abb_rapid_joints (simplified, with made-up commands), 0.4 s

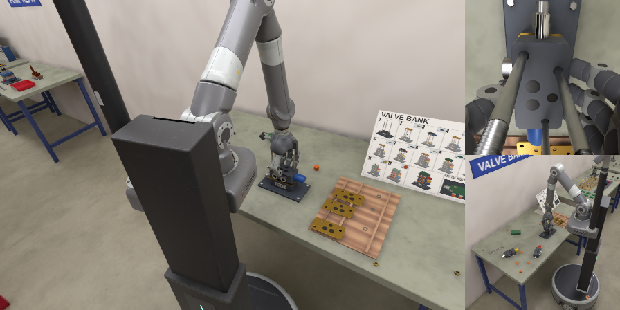R joints 9 41 -6 131 17 8 -21, 430 -98 104, 1 -2 -100, 97 -23 2, 53, tips 0 -42 175, 30 35 178, 0 35 178, -30 35 178. Torso joints 937. Base. Camera -457 -360 860, 71 40 -59, 41 -90 -12
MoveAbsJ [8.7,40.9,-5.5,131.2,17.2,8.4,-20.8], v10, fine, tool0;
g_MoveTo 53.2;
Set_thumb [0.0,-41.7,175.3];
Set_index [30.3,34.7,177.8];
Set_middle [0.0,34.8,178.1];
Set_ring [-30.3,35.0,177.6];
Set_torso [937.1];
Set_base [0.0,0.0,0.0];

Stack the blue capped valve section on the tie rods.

MoveAbsJ [8.0,41.0,-6.0,131.2,17.3,8.3,-20.4], v10, fine, tool0;
g_MoveTo 38.2;
Set_thumb [0.0,-15.0,168.0];
Set_index [30.3,20.8,174.3];
Set_middle [0.0,20.3,174.5];
Set_ring [-30.3,21.1,174.1];
Set_base [0.1,0.0,0.0];
